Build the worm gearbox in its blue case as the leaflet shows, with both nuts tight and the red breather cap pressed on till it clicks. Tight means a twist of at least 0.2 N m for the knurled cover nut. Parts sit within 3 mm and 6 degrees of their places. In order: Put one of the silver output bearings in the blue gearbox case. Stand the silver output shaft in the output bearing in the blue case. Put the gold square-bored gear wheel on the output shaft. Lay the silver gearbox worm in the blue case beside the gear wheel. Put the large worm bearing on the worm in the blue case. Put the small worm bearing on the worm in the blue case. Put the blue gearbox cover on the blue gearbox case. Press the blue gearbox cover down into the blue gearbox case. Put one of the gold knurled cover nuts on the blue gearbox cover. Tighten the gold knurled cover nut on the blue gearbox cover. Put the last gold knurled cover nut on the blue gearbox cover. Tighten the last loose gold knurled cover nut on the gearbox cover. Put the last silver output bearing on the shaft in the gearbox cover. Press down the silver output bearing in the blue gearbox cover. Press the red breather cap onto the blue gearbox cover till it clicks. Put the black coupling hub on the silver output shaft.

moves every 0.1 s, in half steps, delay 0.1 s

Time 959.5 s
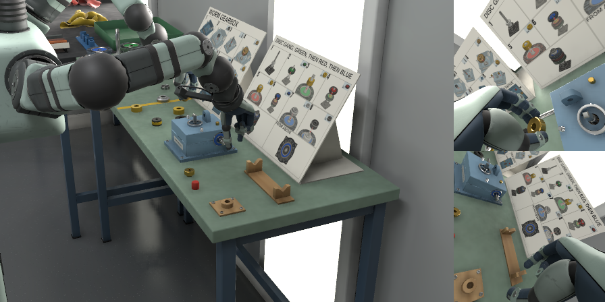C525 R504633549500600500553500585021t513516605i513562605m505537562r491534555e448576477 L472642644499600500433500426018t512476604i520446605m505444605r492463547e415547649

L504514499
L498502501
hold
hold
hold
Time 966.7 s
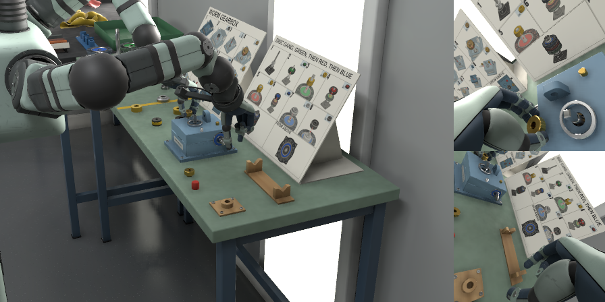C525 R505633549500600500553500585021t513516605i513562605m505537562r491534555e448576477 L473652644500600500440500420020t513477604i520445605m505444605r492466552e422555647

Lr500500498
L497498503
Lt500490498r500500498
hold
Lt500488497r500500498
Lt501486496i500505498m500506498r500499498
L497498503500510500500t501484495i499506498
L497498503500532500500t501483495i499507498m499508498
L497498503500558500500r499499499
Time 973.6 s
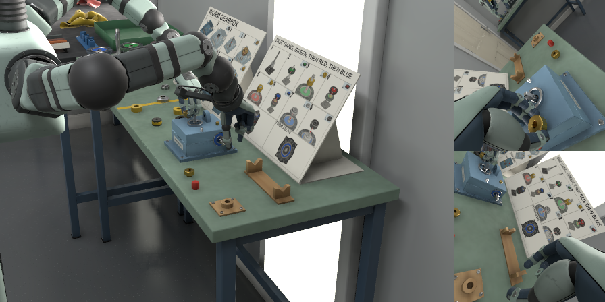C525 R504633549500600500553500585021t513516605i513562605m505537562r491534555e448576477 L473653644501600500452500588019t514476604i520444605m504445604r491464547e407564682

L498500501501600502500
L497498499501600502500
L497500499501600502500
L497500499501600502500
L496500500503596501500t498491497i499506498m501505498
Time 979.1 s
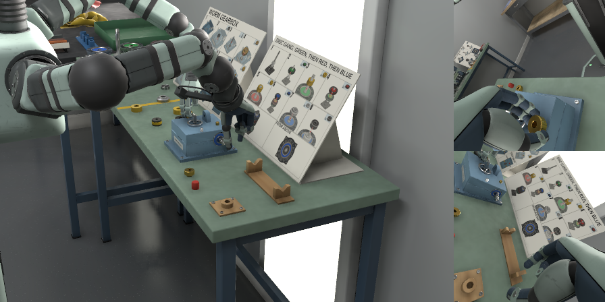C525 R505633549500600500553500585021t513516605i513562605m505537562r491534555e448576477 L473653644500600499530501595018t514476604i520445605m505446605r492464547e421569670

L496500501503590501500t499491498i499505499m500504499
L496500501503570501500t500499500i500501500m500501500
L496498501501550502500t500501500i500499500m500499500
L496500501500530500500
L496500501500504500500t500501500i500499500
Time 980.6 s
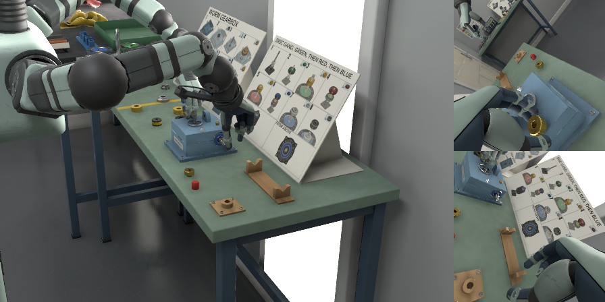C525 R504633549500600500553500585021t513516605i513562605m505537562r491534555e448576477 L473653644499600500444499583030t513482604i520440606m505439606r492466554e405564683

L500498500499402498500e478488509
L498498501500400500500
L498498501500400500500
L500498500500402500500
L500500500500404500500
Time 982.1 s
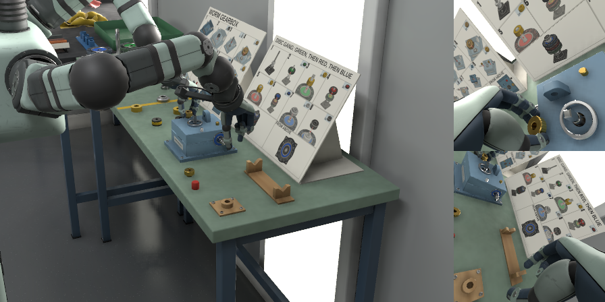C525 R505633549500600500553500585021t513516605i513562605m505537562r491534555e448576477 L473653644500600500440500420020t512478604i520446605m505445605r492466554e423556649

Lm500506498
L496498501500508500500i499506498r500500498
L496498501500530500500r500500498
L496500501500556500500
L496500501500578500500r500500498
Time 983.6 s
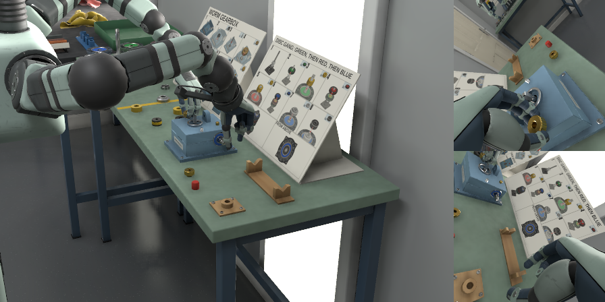C525 R504633549500600500553500585021t513516605i513562605m505537562r491534555e448576477 L473653644501600500454500589018t514477604i520446605m505446605r492465547e407565683

L498498501501600502500
L498498501501600502500
L498498501501598502500
L498498501502598499500
L496498501502594499500t499490497i499506498m500505498
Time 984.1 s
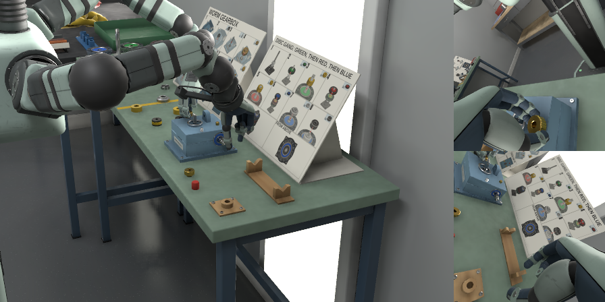C525 R505633549500600500553500585021t513516605i513562605m505537562r491534555e448576477 L473653644501600499543500590018t514476604i520445605m505445605r492465547e423569667

L496498501503576501500t500498500i500502500m500501500
L498498501503556501500t500501500i500499500m500499500
L496498501501534502500
L496500501501510502500t500501500
L496500501500478500500t500501500i500499500m500499500
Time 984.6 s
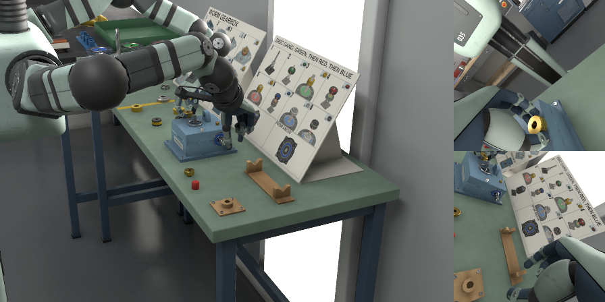C525 R505633549500600500553500585021t513516605i513562605m505537562r491534555e448576477 L473653644500600500578501563022t514479604i520444605m505444605r492465547e429572656

L496498501500450500500t500504500i500496500m500496500
L496498501500424500500i500496500
L498498501500408500500t500502500m500497500r500500501
L498498501500402500500t499500500r500501504e442484576
L496498500499402498500t499500500r500502505
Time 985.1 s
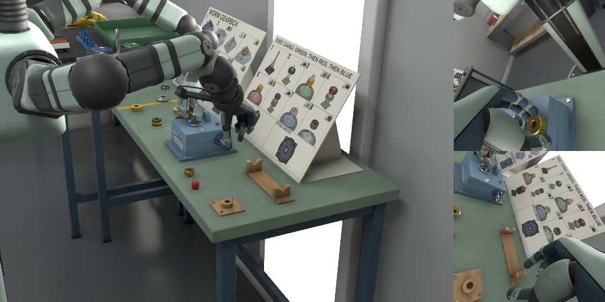C525 R504633549500600500553500585021t513516605i513562605m505537562r491534555e448576477 L473653644499600500518500598029t514482604i520440605m505440605r492465548e419568672

L496498501499402498500r500502505
L498498501500402500500r500500504
L500498500500402500500r500500503
L500498500499402498500e458492529
L498498501499402498500
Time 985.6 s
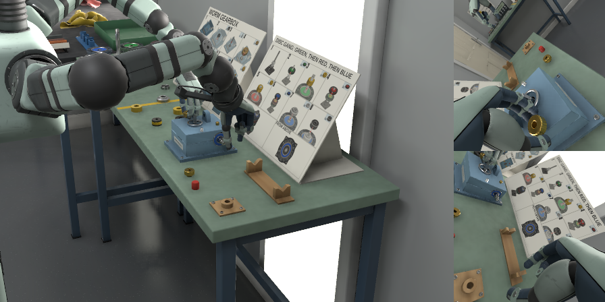C525 R504633549500600500553500585021t513516605i513562605m505537562r491534555e448576477 L473653644500600500433500574030t513482604i520440605m505440605r492466555e404564685

L498498501500402500500r500500501
L498498501500402500500
L499500498500402500500
L499500498500402500500e551472428
L499498498500404500500
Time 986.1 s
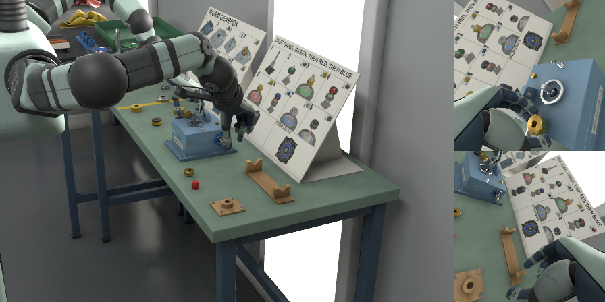C525 R504633549500600500553500585021t513516605i513562605m505537562r491534555e448576477 L473653644499600500400499492030t513482604i520440605m505440605r492466556e408557675

L500498500502404499500
L498498501502406499500t500499500i500502500m500502500
L497500499500420500500t500496500i500505500m500505500
L498500501500440500500i500505500m500505500
L497500503500464500500t500496500i500505500m500505500
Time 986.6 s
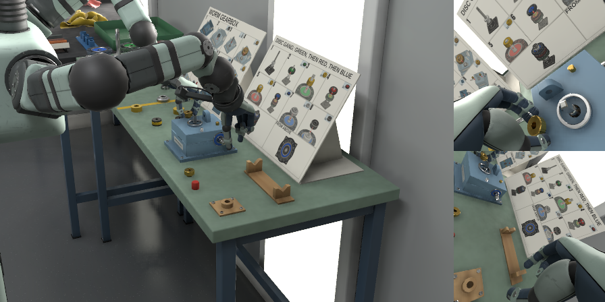C525 R505633549500600500553500585021t513516605i513562605m505537562r491534555e448576477 L473653644500600500433500425023t513479604i520444605m505443606r492466556e422556652

L496500501500482500500t500496500
L496500501500492500500t500496499i499502499m500502499
Lt501490497i499505498m500505497r500500498
Lt502484495i498508497m500508496
Li499508498r500500497
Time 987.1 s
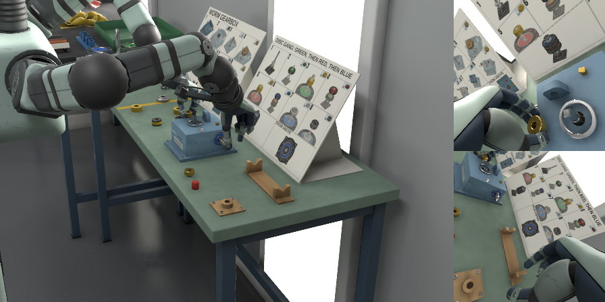C525 R505633549500600500553500585021t513516605i513562605m505537562r491534555e448576477 L473653644500600500440500420020t513477604i520445605m505445605r492466554e423557650

L496498501500504500500t501484496i499508498
L496498501500524500500r500500498
L498498501500550500500r500500498
L498498501500574500500e463496577
L496498501500590500500r500500498
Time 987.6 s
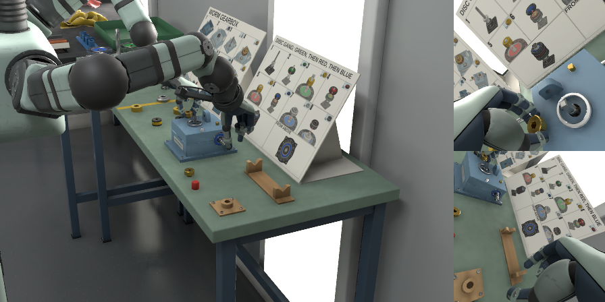C525 R504633549500600500553500585021t513516605i513562605m505537562r491534555e448576477 L473653644499600500417500445019t513477604i520446605m505445605r492466551e418555659

L498498501499596498500
L498498501499596498500r500500498
L498498501499598498500
L498498501500600500500
L498498501500600500500t501485495r500499499
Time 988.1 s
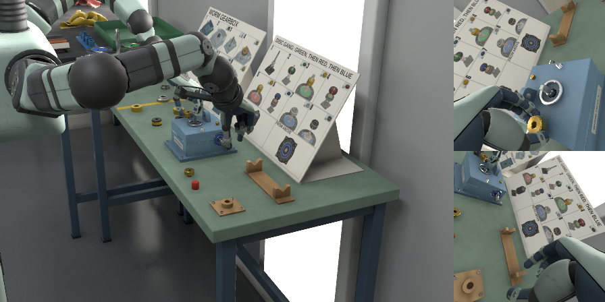C525 R504633549500600500553500585021t513516605i513562605m505537562r491534555e448576477 L473653644500600500405499531019t513477604i520446605m505445605r492466549e403561683

L498498501499600498500
L498498501499600498500e519526503
L498498501500600500500
L498498501500600500500m500507498r500499499
L498498501500600500500
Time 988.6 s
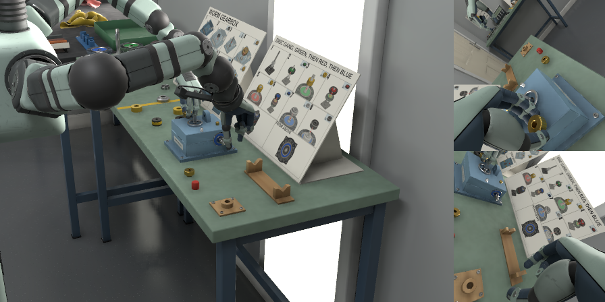C525 R504633549500600500553500585021t513516605i513562605m505537562r491534555e448576477 L473653644501600500468500595019t515476604i520445605m505445605r492465548e409566682

L498498501501600502500
L497498499501600502500
L496498500503600501500
L496498501503596501500t499489497i499507498m500506498
L496498501501580502500t500496499i500502499m500502499
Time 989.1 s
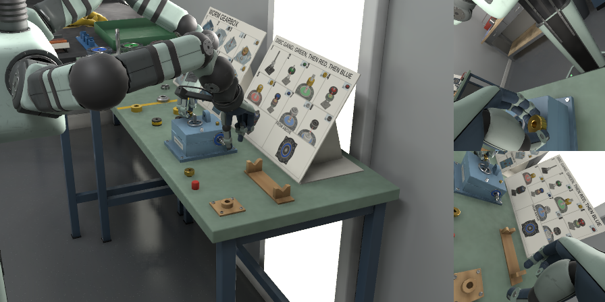C525 R505633549500600500553500585021t513516605i513562605m505537562r491534555e448576477 L473653644500600500556500583019t515476604i521445605m505445605r492464547e425570663

L496498501500558500500t500501500i500499500m500499500
L496498501500536500500
L496498501502516499500t500501500i500499500m500499500
L496498501502486499500t500501500i500499500
L496498501500456500500t500503500i500497500m500497500
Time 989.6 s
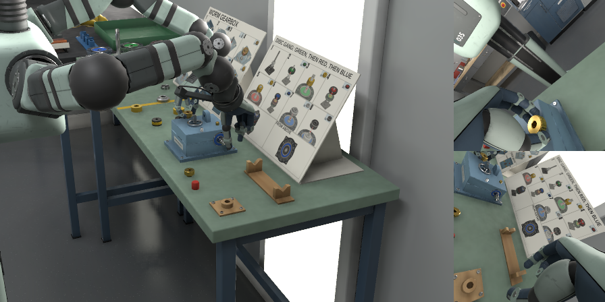C525 R505633549500600500553500585021t513516605i513562605m505537562r491534555e448576477 L473653644500600500575500566023t515478604i521443605m505443606r492464547e429572657

L496500501498428501500t500504500i500497500m500496500
L496500501500410500500t500503500i500497500
L496498501500402500500t499501500r500501504e443486578
L496496500500402500500i499499500
L497496499499402498500t498500500r500500505
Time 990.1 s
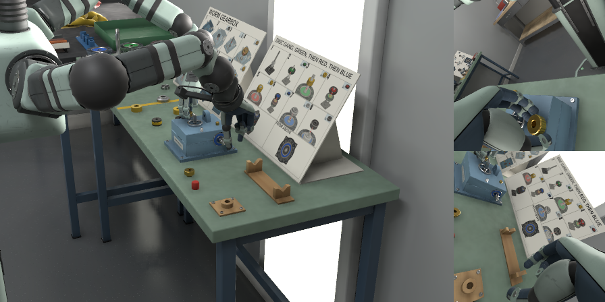C525 R504633549500600500553500585021t513516605i513562605m505537562r491534555e448576477 L473653644499600500504500600030t514482604i521439605m505439606r492465550e416568676

L497498499499402498500r500501505
L498498501500402500500
L498498501500402500500e457496532
L500498500499400498500
L499498503499400498500r500500501
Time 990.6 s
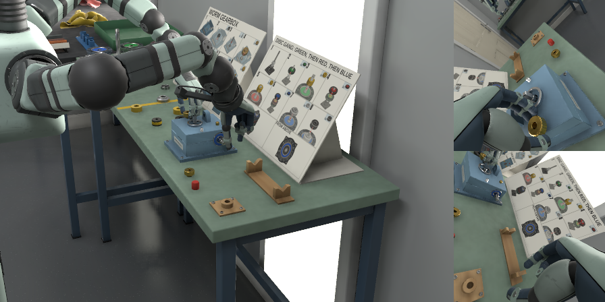C525 R504633549500600500553500585021t513516605i513562605m505537562r491534555e448576477 L473653644500600500422500563030t513482604i520439605m505439606r492466555e402565686

L498500501500402500500
L499500498500402500500
L499500498500404500500
L500498500500404500500
L500498500500404500500
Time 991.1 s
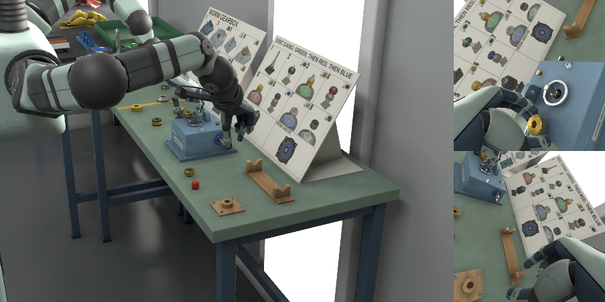C525 R505633549500600500553500585021t513516605i513562605m505537562r491534555e448576477 L473653644499600500403499478030t513482604i520439605m505439606r492466556e411556671

L500498500502404499500i500502500m500502500e566496395
L498498501502418499500t500496501i500505500m500506500
L496500501500436500500i500505500
L496500501500458500500t500495500i500505500m500506500
L496500501500478500500i500502500m500502499
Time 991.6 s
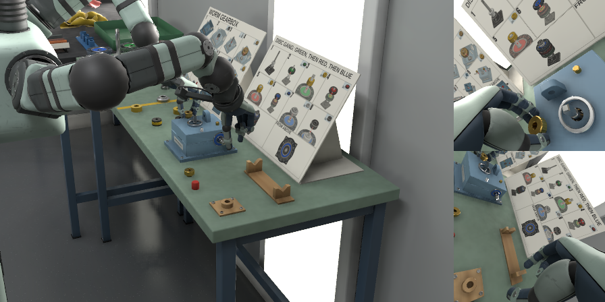C525 R505633549500600500553500585021t513516605i513562605m505537562r491534555e448576477 L473653644500600500437500422022t512479605i520444606m505444606r492466556e422557652

L496500501500490500500t501491498i499504499m500505498r500500498
Lt502484496i499506498m499507497
Lt502482494i499508497m499508496r500500497
Lt502482494i499509497m499510496
L498500501500504500500m500509497r500500498
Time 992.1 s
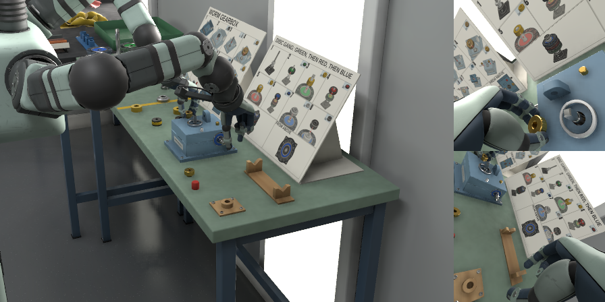C525 R504633549500600500553500585021t513516605i513562605m505537562r491534555e448576477 L473653644500600500440500420019t512477604i520445605m505445605r492466553e423557650

L498498501500522500500t502483495r500500498
L498498501500544500500r500500498
L498500501500570500500
L498500501500588500500r500500498
L498498501497594499500e439516612
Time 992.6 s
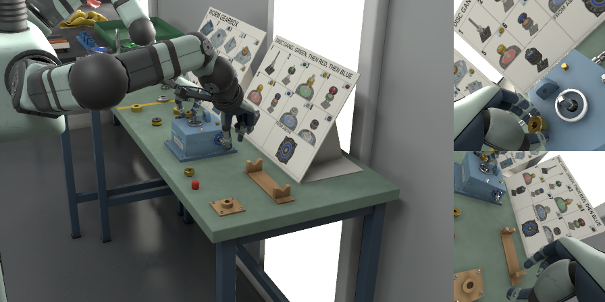C525 R504633549500600500553500585021t513516605i513562605m505537562r491534555e448576477 L473653644499600501410500457018t513477604i520445605m505446605r492466550e416555664

L498498501499596498500
L498498501500598500500r500499498
L498498501500600500500
L498498501499600498500
L498498501499600498500
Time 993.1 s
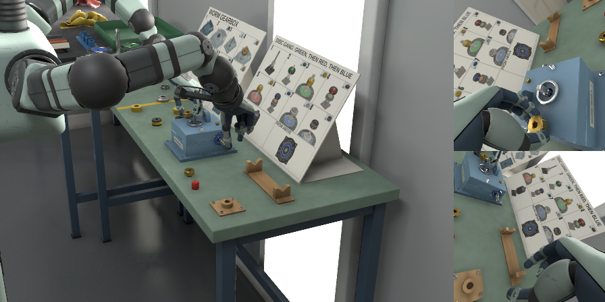C525 R504633549500600500553500585021t513516605i513562605m505537562r491534555e448576477 L473653644500600500411500545018t514477604i520445605m505446605r492465548e402563685

L498498501500600500500t499483495r499499499
L497498499500600500500e534520487
L497500499500600500500
L496500501500600500500
L496500501502600499500
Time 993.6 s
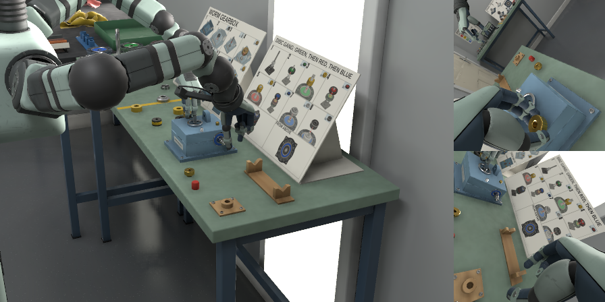C525 R505633549500600500553500585021t513516605i513562605m505537562r491534555e448576477 L473653644500600500483500598018t514476604i520445605m505446605r491464547e411567680

L496500501502600499500t498483495r500499500
L496500501501598502500
L496500501501596502500t498486496i499508498m500507497
L496500501500582500500t500494499i500503500m500503499
L496500501500564500500t501500500i500499500m500501500r500501500
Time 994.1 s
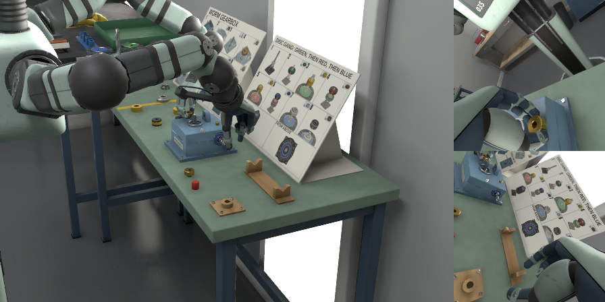C525 R505633549500600500553500585021t513516605i513562605m505537562r491534555e448576477 L473653644500600499565500576019t513476605i520445605m505445606r491463547e427571661

L496500501500540500500t501501500m500499500
L496500501502520499500i500499500
L496500501502492499500t500501500i500499500
L496498501500462500500t500502500i500498500m500498500
L496498501500432500500t500505500i500496500m500496500
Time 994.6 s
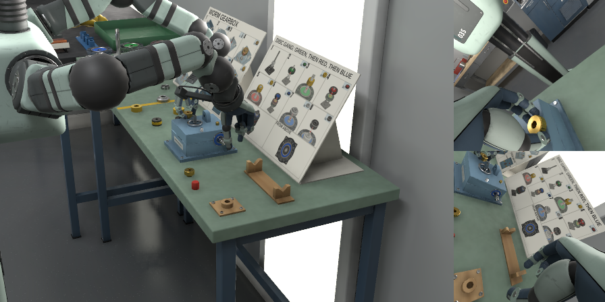C525 R505633549500600500553500585021t513516605i513562605m505537562r491534555e448576477 L473653644500600500570500572024t514479605i520442605m505443606r491464547e428571659

L496498501500412500500t500504500
L496498501499404498500t500502500i500499500m500497500r500501502
L497498499499402498500t499500500r500501504e437492580
L497498499497402499500r500501504
L498498501500402500500i499500500r501501505
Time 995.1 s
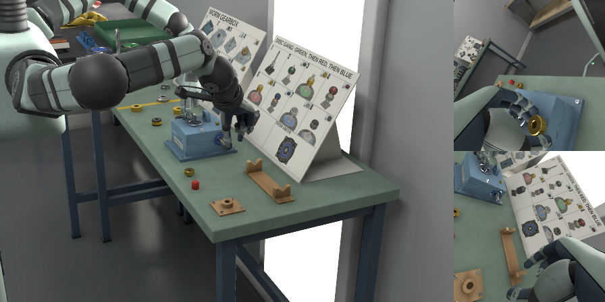C525 R504633549500600500553500585021t513516605i513562605m505537562r491534555e448576477 L473654644500600500489500599030t513482605i520440605m505439606r491466550e413568679

L498498501500402500500r501500505
L498498501499402498500r500500504
L498498501499402498500
L498498501500400500500
L500498500500400500500
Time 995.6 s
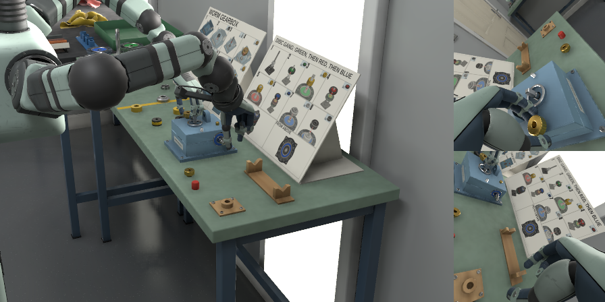C525 R504633549500600500553500585021t513516605i513562605m505537562r491534555e448576477 L473653644499600500414499551030t513482605i519440605m505439606r491466555e402564686

L500498500500402500500e528476461
L500500500500404500500
L499500498500404500500
L497498499502404499500
L497498499502402499500t500498500i500501500m500502500
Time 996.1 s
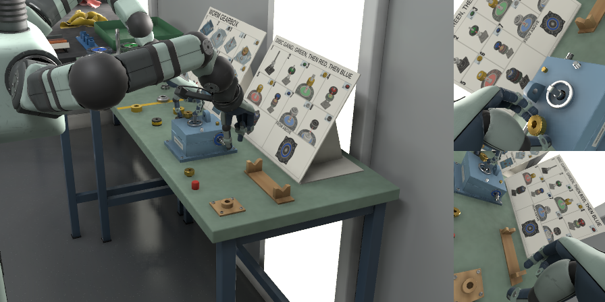C525 R505633549500600500553500585021t513516605i513562605m505537562r491534555e448576477 L473653644499600500407499464030t513482605i519440605m505439606r491466555e414557667

L498498501500414500500t500495500i500504500m500505500
L498500501500434500500t500494500i500505500m500506500
L498500501500456500500t499494500i500505500m500506500
L496500501500474500500t500497499i500501500m500502499
L496500501500486500500t501491497i500503499m500504498r500500499
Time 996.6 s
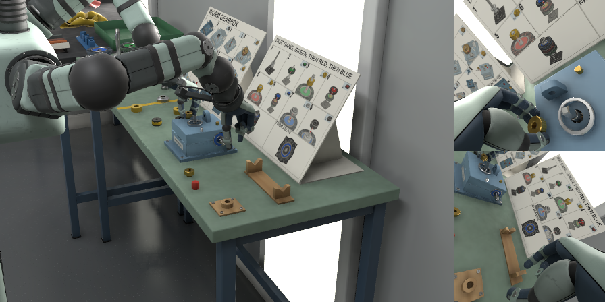C525 R505633549500600500553500585021t513516605i513562605m505537562r491534555e448576477 L473653644500600500438500421022t512478605i520444606m505444606r491466555e423557651

L496500501t502484495i499506498m500507497r500500497
Lt502483495i499507498m500508497
Lt502483495i499508498m500509497
L496500501500502500500r500500498
L499500503500518500500r500500498e495502519
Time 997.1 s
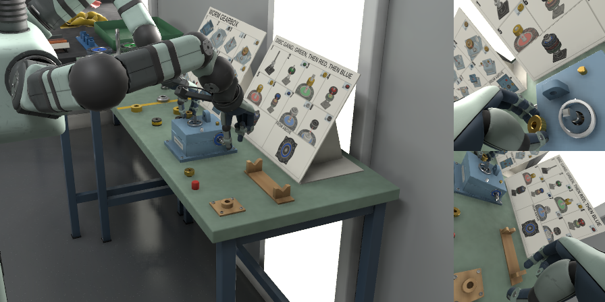C525 R504633549500600500553500585021t513516605i513562605m505537562r491534555e448576477 L473653644500600500440500420019t513476604i520445605m505445605r491466552e423557651

L499498503500540500500r500500498
L496498501500564500500t501485495i499506498m500507497r500500498
L496500501500586500500t501488497i499505499m500505498r500499498
L498500501499594498500t501487497r500499498
L498498501497596499500i499506498r500499498e436528611
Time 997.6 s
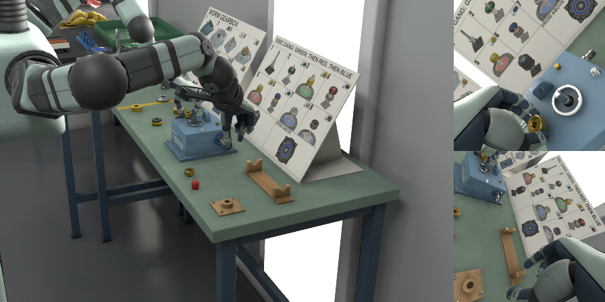C525 R504633549500600500553500585021t513516605i513562605m505537562r491534555e448576477 L473653644500600500404500471019t514477604i520444605m505445605r491465549e413557669

L498498501500596500500t500485496i499507498m500506498
L498500501499598498500t500484495i499508497m500507497r500499499
L500498500499600498500t500483494
L500498500499602498500m500507497
L498498501502602499500i499508498
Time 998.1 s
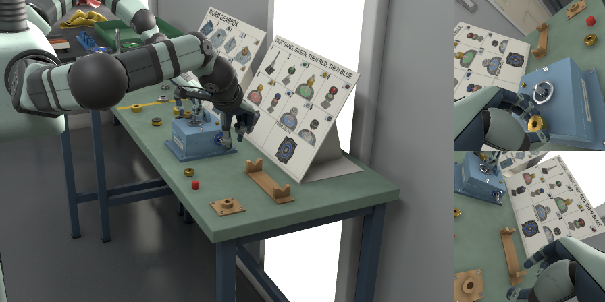C525 R504633549500600500553500585021t513516605i513562605m505537562r491534555e448576477 L473654644500600500418500558019t515476604i520444605m505446605r491464547e402565686

L497498499502600499500
L497498499500600500500
L497498499500600500500t498484495
L497498499500598500500
L497500499500598500500
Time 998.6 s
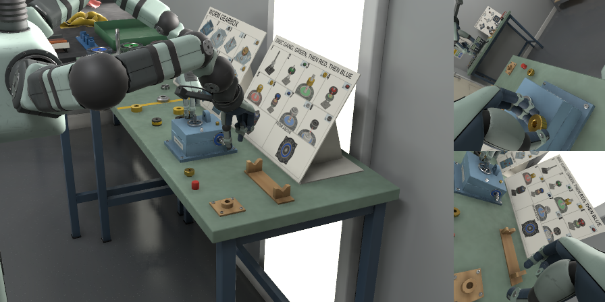C525 R505633549500600500553500585021t513516605i513562605m505537562r491534555e448576477 L473654644500600500497500600019t515476604i520444605m505445605r491464547e414568677

L496500500500600500500
L496498500500600500500t498485496
L496500500503586501500t499493498i500504499m500504499
L496498500503566501500t501500500i500499500m500501500
L496498501500544500500t501500500m500499500
